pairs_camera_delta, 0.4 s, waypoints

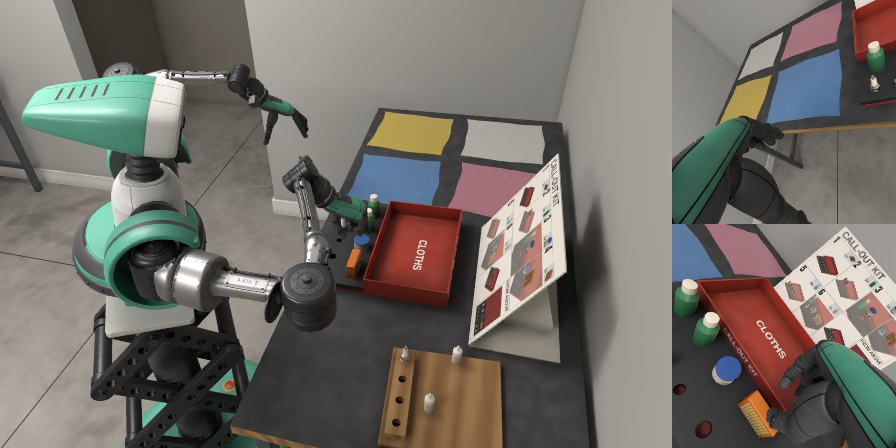R 38 22 1308, 8 78 62, 99 -15 7, 14, tips 15 26 125, 15 68 126, 6 44 74, -10 40 66, -22 39 59. L -149 -256 1579, 5 78 62, -95 22 -20, 96, tips 15 12 123, 21 -106 124, 4 -106 125, -13 -107 122, -28 -104 102. Base. Camera 975, -5 -78 -63

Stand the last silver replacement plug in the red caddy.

R: position x=+37 y=+99 z=-125 rotation rx=+0.2 ry=-0.2 rz=+2.3 grip=-1 thumb thumb_x=+0 thumb_y=+0 thumb_z=+0 index index_x=+0 index_y=+0 index_z=+0 middle middle_x=+0 middle_y=+0 middle_z=+0 ring ring_x=+0 ring_y=+0 ring_z=+0 little little_x=+1 little_y=+0 little_z=-1 | L: position x=+0 y=+0 z=+0 rotation rx=+0.1 ry=+0.0 rz=+0.0 | base forward=+0 left=+0 turn_left=+0.0
